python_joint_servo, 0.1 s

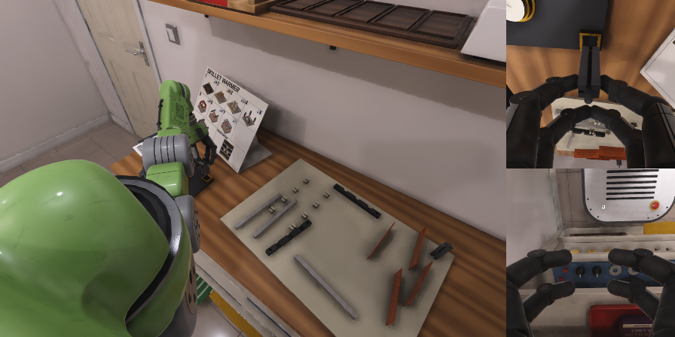R joints -5 -42 -5 134 147 105 61, 172 -189 768, 0 0 -100, 0 100 0, 34, tips 19 -25 130, 18 25 131, -18 25 131, -18 -25 130. L joints 51 52 28 14 137 147 -104, 467 572 994, 0 -40 -92, 100 4 -2, 15, tips 19 14 146, 18 -17 146, -18 -5 143, -18 5 143. Torso joints 750. Base. Head 39 46. Camera 94 54 1599, 54 44 -72, 63 -77 0
right.servo_j([-0.079, -0.736, -0.090, 2.343, 2.565, 1.828, 1.073])
right.gripper.move(0.034)
right.move_thumb(0.019, -0.025, 0.130)
right.move_index(0.018, 0.025, 0.131)
right.move_middle(-0.018, 0.025, 0.131)
right.move_ring(-0.018, -0.025, 0.130)
left.servo_j([0.886, 0.910, 0.489, 0.244, 2.384, 2.562, -1.813])
left.gripper.move(0.015)
left.move_thumb(0.019, 0.014, 0.146)
left.move_index(0.018, -0.017, 0.146)
left.move_middle(-0.018, -0.005, 0.143)
left.move_ring(-0.018, 0.005, 0.143)
torso.move(0.750)
base.move(0.000, 0.000, 0.000)
head.move(0.684, 0.800)

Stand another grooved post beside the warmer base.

right.servo_j([-0.074, -0.736, -0.091, 2.342, 2.565, 1.826, 1.069])
left.servo_j([0.889, 0.900, 0.448, 0.274, 2.405, 2.520, -1.805])
left.gripper.move(0.000)
left.move_thumb(0.018, -0.012, 0.132)
left.move_index(0.018, 0.022, 0.124)
left.move_middle(-0.018, 0.022, 0.125)
left.move_ring(-0.018, -0.021, 0.125)
head.move(0.682, 0.800)
